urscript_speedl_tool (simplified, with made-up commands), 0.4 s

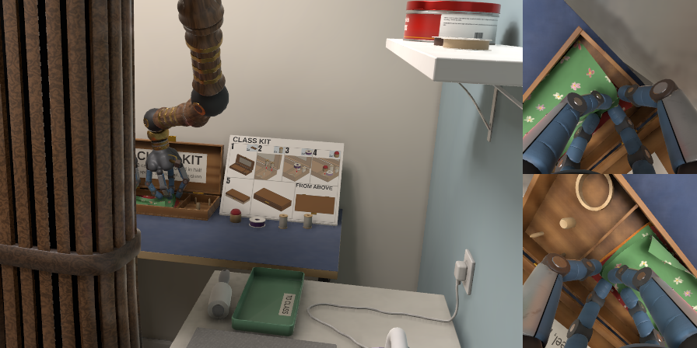R -306 619 2017, 16 98 11, -98 15 15, 48, tips 0 -30 179, 9 0 178, 0 38 179, -10 1 178. L -505 618 2049, -12 98 15, -98 -14 15, 47, tips 0 30 179, 10 0 178, 0 -37 179, -10 0 178. Base. Camera 673, 1 25 97, 100 -4 0

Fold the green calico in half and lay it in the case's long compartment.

right: speedl(in_tool([-0.061, 0.005, 0.039, 0.01, -0.06, -0.01]), a=5)
right: rq_move(193)
right: set_thumb([0.000, 0.000, 0.000])
right: set_index([0.000, 0.000, 0.000])
right: set_middle([0.000, 0.000, 0.000])
right: set_ring([0.000, 0.000, 0.000])
left: speedl(in_tool([-0.062, -0.003, 0.040, 0.00, -0.06, -0.01]), a=5)
left: rq_move(193)
left: set_thumb([0.000, 0.000, 0.000])
left: set_index([0.000, 0.000, 0.000])
left: set_middle([0.000, 0.000, 0.000])
left: set_ring([0.000, 0.000, 0.000])
set_base([0.000, 0.000, 0.000])
